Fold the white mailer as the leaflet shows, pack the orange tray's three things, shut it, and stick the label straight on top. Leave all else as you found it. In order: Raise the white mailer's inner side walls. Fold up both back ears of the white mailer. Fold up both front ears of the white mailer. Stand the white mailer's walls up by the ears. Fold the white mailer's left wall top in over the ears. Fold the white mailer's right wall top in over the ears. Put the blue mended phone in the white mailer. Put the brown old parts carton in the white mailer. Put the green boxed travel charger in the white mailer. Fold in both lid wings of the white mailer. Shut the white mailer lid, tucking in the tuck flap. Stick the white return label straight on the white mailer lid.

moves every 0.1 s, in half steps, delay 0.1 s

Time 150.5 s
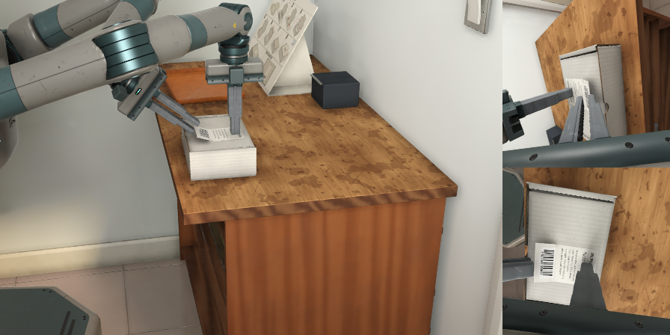C524 R484647636500600500598500518000e435578566 L458642631574566513435575488005e426568699

L472564497
L493556500
hold
L500514500500500500500
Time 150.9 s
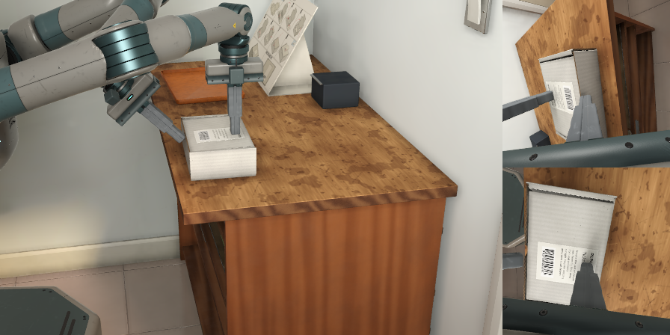C524 R484647636500600500598500518000e435578566 L453650630568572512429569487000e429573698

hold
hold
hold
R480506498499500503500
R461506494499500506500
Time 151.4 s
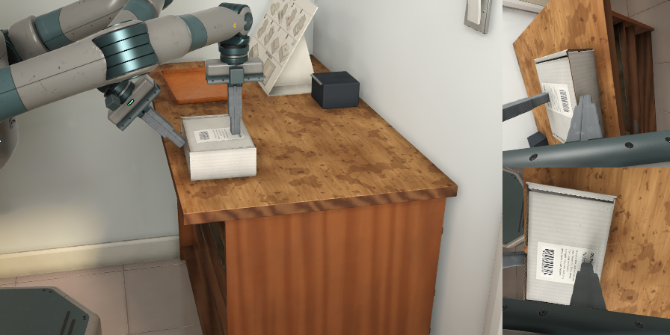C524 R484647636500600500598500518000e435578566 L453651630568572512429569487000e429573697

R431506489498500508500
R410506486498500511500e491490463
R404504483499498513500e490488461
R407504484497498514500
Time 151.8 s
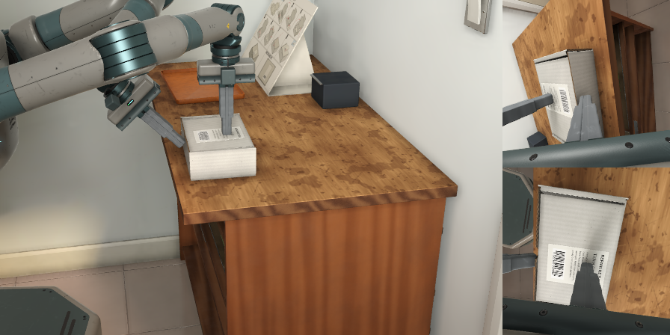C524 R476647634498600500599502517000e434576560 L453651630568572512429569487000e429573697

R422504486
R441502490498500511500
R461502494
R477502498499500506500
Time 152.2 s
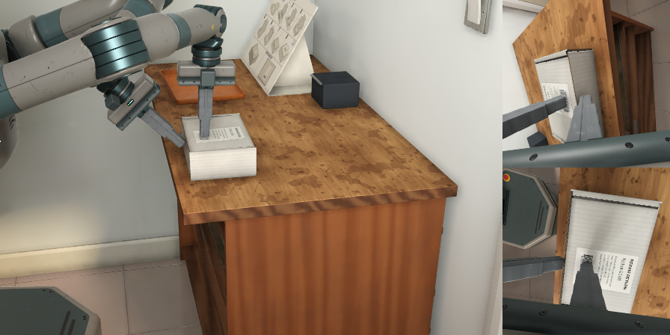C524 R464647632493600499598507518000e433575556 L453651630568572512429569487000e429573697

hold
L499498503
hold
hold
R501478497 L485486502
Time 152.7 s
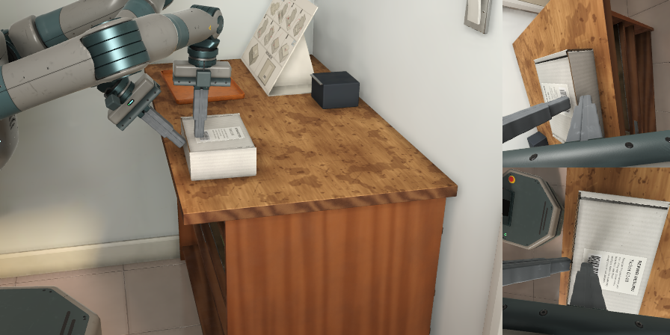C524 R463647632492600498598508517000e432575556 L453651630568572512429569487000e429573698

R504454491 L469472503
R514430470 L450452511
R521416447500500500540e480470472 L437436521500500500540
R526418422500500500540e477472456 L433428536500500500540
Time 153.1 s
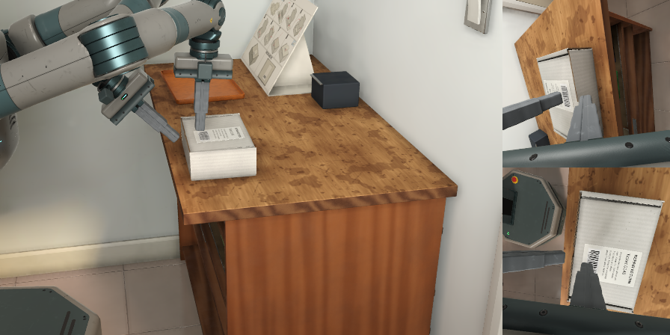C524 R464639628491600498598509518000e431572554 L447646631568572512429569487018e427569698

R533422406500500500540e473476446 L433424547500500500540
R533430399500500500540e475484445 L439428553500500500540
R532438401500500500540e477488448 L446432553e454430546
R526448417 L457446544e448424538
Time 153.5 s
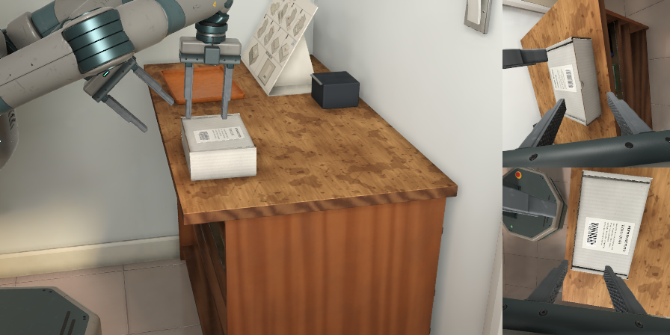C524 R470628613491600499598509518080e426568545 L437634638568572512429569487080e421559705

R519460436 L467458533e453434527
R510476460 L478474521
hold
hold
